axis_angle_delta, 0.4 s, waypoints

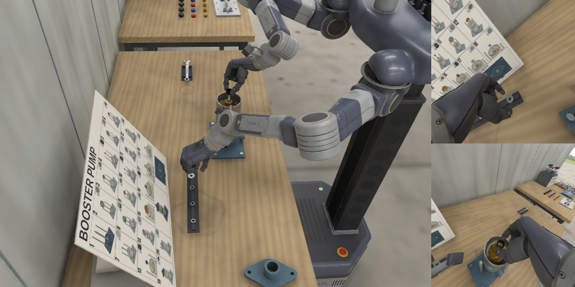R 459 -1 237, 33 20 -92, 51 -86 0, 7, tips 16 32 124, 16 63 126, 7 44 66, -10 42 58, -21 40 53. L 583 180 52, 0 -1 -100, -100 -2 0, 21, tips 15 -22 125, 15 -72 126, 6 -43 74, -10 -40 66, -22 -39 60. Base. Camera 588 984 959, -6 -71 -70, -100 7 2

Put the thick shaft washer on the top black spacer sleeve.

right position: 0.0 -0.2 -0.1; rotation: -0.84 0.24 -0.48 0.5; gripper: 0.0; thumb: 0.1 0.5 -0.1; index: 0.1 -0.6 -0.1; middle: 0.0 0.0 0.0; ring: 0.0 0.0 -0.1; little: 0.0 0.0 0.0
left position: 0.0 0.0 0.0; gripper: 2.1; thumb: 0.0 0.0 0.0; index: 0.0 0.0 0.0; middle: 0.0 0.0 0.0; ring: 0.0 0.0 0.0; little: 0.0 0.0 0.0
base: 0.1 0.0 0.0
